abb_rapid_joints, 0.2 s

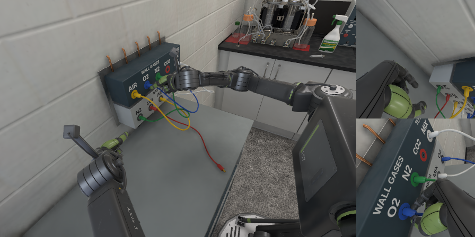R joints 78 33 -64 94 20 -99 164, 660 -227 285, 91 15 -38, 2 -95 -32, 0, tips 8 37 123, 16 58 125, 7 45 63, -10 43 56, -22 42 51. L joints 107 42 -107 83 -57 34 -91, 619 82 286, 6 -96 -27, -77 -21 60, 17, tips 15 -24 124, 15 -69 125, 7 -43 74, -10 -40 66, -21 -39 59. Torso joints 423. Base. Camera 307 371 694, 28 -69 -66, -94 -35 -4
T_ROB_R: MoveAbsJ [78.3,32.8,-64.2,94.3,20.0,-99.1,163.9], vmax, fine, tool0;
T_ROB_R: g_MoveTo 0.0;
T_ROB_R: Set_thumb [7.9,36.6,122.8];
T_ROB_R: Set_index [15.8,58.4,125.2];
T_ROB_R: Set_middle [6.7,44.8,63.2];
T_ROB_R: Set_ring [-10.4,43.3,55.6];
T_ROB_R: Set_little [-22.1,41.7,51.2];
T_ROB_L: MoveAbsJ [107.4,42.0,-106.8,82.8,-57.3,34.1,-91.0], vmax, fine, tool0;
T_ROB_L: g_MoveTo 16.7;
T_ROB_L: Set_thumb [15.3,-24.4,124.2];
T_ROB_L: Set_index [15.1,-69.2,125.1];
T_ROB_L: Set_middle [6.6,-43.1,73.8];
T_ROB_L: Set_ring [-10.2,-40.3,65.8];
T_ROB_L: Set_little [-21.5,-38.8,59.3];
Set_torso [422.7];
Set_base [0.0,0.0,0.0];

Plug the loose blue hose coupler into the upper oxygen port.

T_ROB_R: MoveAbsJ [78.1,32.9,-64.1,94.2,19.5,-98.1,163.9], vmax, fine, tool0;
T_ROB_R: Set_thumb [20.5,73.6,103.2];
T_ROB_R: Set_index [23.9,19.9,102.4];
T_ROB_R: Set_middle [6.7,44.8,63.1];
T_ROB_R: Set_ring [-10.6,43.6,55.4];
T_ROB_R: Set_little [-21.7,41.6,51.2];
T_ROB_L: MoveAbsJ [107.2,41.9,-106.7,82.4,-57.2,34.2,-91.3], vmax, fine, tool0;
T_ROB_L: Set_thumb [15.3,-24.2,124.0];
T_ROB_L: Set_index [14.6,-69.4,125.0];
T_ROB_L: Set_middle [6.6,-43.2,73.7];
T_ROB_L: Set_ring [-10.3,-40.6,65.3];
T_ROB_L: Set_little [-21.2,-38.8,59.3];
Set_base [0.2,0.0,0.0];
